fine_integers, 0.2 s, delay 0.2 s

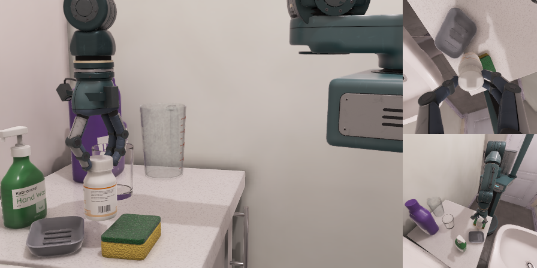R 502 186 143, 0 0 -100, -13 -99 0, 33, tips 0 -23 121, 10 24 122, -10 24 123. Camera 34 706 313, 47 -86 -19, -88 -48 0
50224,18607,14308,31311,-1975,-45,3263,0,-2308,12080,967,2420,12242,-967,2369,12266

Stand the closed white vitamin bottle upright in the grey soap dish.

56172,21174,13567,30969,5193,56,1756,0,906,10501,967,-354,11197,-967,-411,11219
